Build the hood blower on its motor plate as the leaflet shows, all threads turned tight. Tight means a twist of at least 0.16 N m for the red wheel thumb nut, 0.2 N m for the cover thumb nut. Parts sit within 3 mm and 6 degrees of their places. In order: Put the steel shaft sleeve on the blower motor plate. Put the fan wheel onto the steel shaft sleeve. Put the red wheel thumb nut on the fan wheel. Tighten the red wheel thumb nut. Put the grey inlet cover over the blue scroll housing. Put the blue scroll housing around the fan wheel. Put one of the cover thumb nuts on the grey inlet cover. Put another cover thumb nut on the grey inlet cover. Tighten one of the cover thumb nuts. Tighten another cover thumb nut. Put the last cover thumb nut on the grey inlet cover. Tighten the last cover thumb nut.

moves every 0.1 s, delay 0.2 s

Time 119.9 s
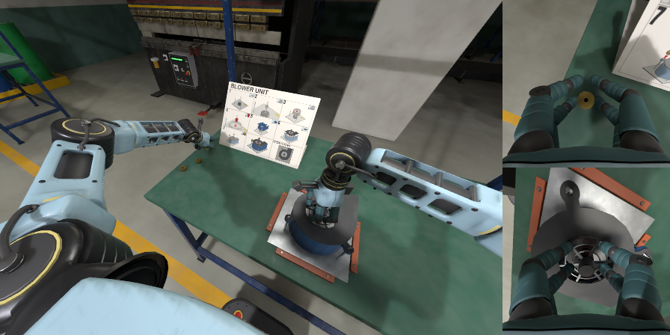C546 R545615315500600500504500600035t519475631i519526631m481527631r481474631e598561259 L443635420509576564599500486007t518512630i519489629m481481631r481518631e411559321 E527546

hold
Lt500501501i500501500m500515495r500486495
Lt500507503i500491504m500505499r500495499 E491500
Li500491503 E467500
E436500
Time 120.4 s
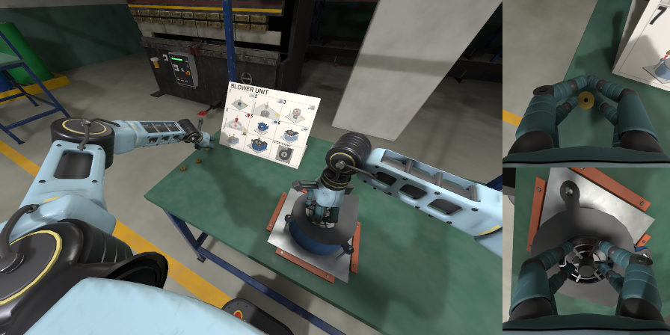C546 R545615315500600500504500600035t519475631i519526631m481527631r481474631e598561259 L443635420509576564599500486000t518507628i519495626m481482631r481517631e411559321 E527546

Li500496501m500506498r500494498 E413500
Lt501500500i500499500 E409500
Lt500499500 E428500
Li500501500
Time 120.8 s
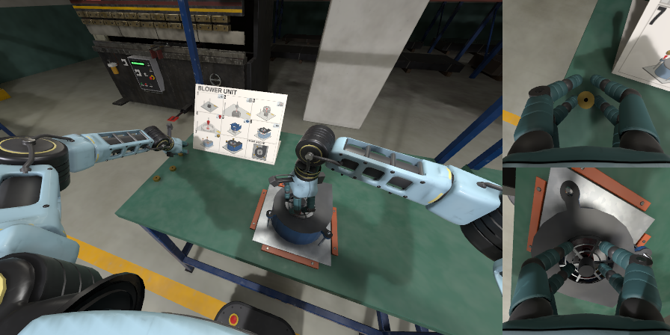C546 R521615325500600500477500597035t519475631i519526631m481527631r481474631e587561285 L394635398491576564599500513011t518513630i519487630m481481631r481518631e390559294 E511546

hold
hold
hold
hold
